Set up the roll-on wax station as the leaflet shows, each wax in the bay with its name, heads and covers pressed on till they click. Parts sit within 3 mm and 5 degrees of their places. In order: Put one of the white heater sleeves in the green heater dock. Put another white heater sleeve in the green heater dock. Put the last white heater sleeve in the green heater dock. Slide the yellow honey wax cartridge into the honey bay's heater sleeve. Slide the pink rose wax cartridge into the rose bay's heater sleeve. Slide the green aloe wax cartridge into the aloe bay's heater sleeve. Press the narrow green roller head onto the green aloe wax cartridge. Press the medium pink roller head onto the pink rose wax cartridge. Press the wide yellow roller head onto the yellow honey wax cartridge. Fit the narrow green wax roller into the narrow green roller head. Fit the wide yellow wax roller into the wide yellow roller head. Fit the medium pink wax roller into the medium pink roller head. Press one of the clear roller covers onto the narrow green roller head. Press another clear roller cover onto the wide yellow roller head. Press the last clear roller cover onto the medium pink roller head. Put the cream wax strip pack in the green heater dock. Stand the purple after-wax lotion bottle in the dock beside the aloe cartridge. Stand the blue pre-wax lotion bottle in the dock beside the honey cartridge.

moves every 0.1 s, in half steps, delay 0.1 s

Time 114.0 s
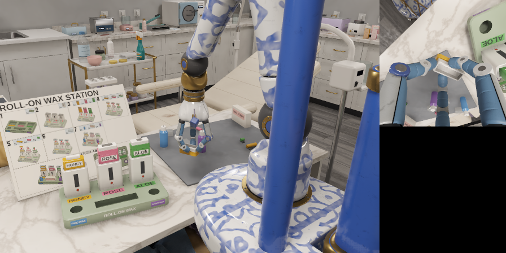C523 R501611477499600501412499547023t500481646i517509646m483510646e534486437

R401468467498466499500
R396470478497466501500
R395470486498468504500
R394472493499468502500
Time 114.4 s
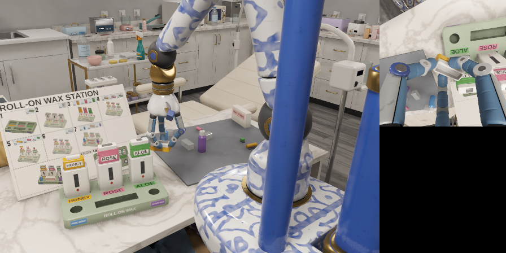C523 R477603470500600501402500521023t500481646i517509646m483510646e528488435

R396472493499470502500
R395472495499470502500
R395472495499470502500
R393472494501468503500
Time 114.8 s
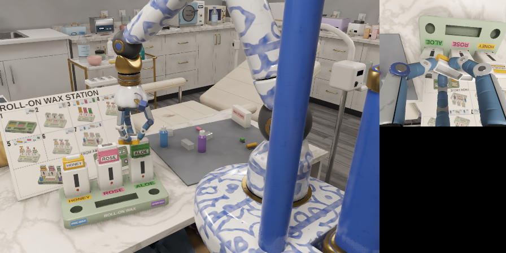C523 R457598469500600500400500501023t500481646i517509646m483510646e520491438

R395472495501470503500
R395474495499470502500e439538510
R394480497499470502500
R395494495501470503500
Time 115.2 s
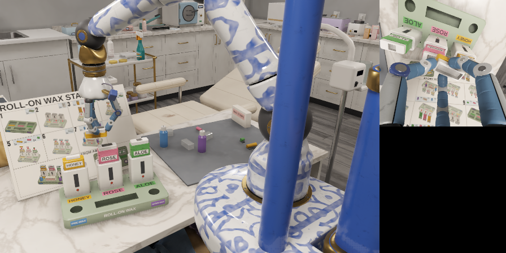C523 R435592468500600500402500479023t500481646i517509646m483510646e507498441

R404512495501472503500i488496494m513496494
R434532497501480503500
R468542499
R491528500
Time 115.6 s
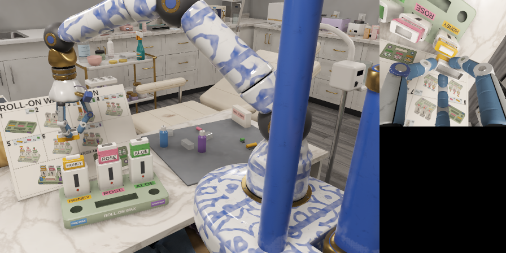C523 R418597467499600500407499462023t500481646i518510646m483510646e493511444

R500510500499500502500
hold
hold
R511518500498500504500t500507497i484495493m514493493
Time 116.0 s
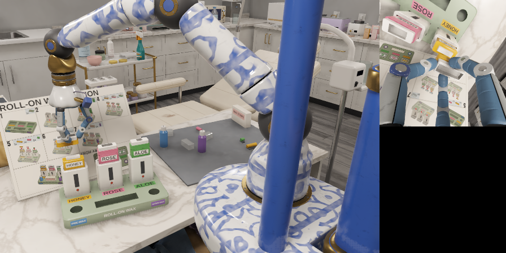C523 R418598467499600500407499462023t500481646i518510646m483510646e492512445

R518536499496502505500t500511495i479492489m519491489
R515540500m520490489
R506532501t500511495
R502524501m521491488
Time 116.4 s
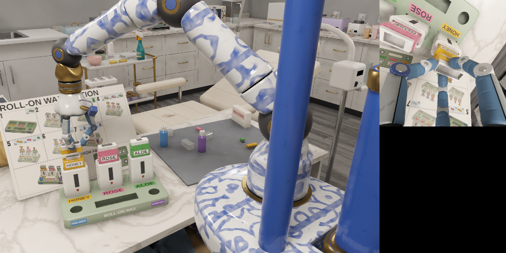C523 R420605467497600498407496463022t500482645i517510646m483510646e494511446

R502518501
R500514500i479491488
R500514500
R500518500
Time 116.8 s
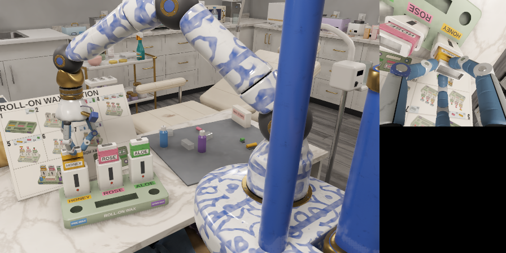C523 R420608467496600498407496463022t500483645i517510646m483510646e493512446

R500522500t500511495i481489489m519489489
R500526500
R500528500
R498526499
